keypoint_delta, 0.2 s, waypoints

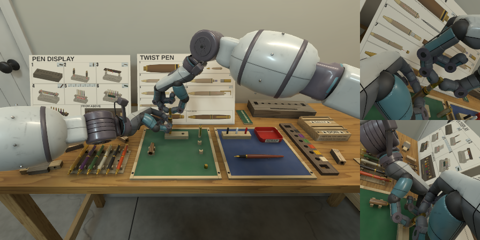R -34 310 540, 1 100 -1, -94 1 35, 0, tips 24 44 133, 27 70 135, 9 54 85. L -31 365 540, 91 40 7, 12 -10 -99, 1, tips 25 -42 134, 28 -70 136, 9 -56 79. Base. Head 0 32. Camera 420, 0 53 84, 100 0 0

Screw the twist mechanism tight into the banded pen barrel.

R501500498497500493498500511t501509496i501491496m500500497 L499500500500500504501500495t505483493i503521484m500500501 B500500500 E500500
